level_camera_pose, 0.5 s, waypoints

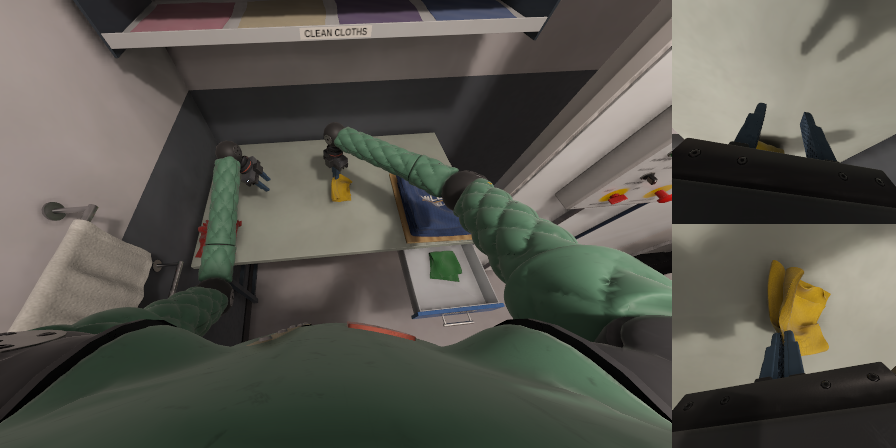R 0 760 723, 2 100 -7, 64 -6 -76, 3. L -305 751 666, 40 91 11, -7 -9 99, 45. Base. Head 0 58. Camera 1663, 0 85 52, 100 0 0
R500690431502600493564494424003 L424688416540591511493491599045 B500500500 E500500

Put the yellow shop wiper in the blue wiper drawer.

R519663408497600499529500404000 E500499
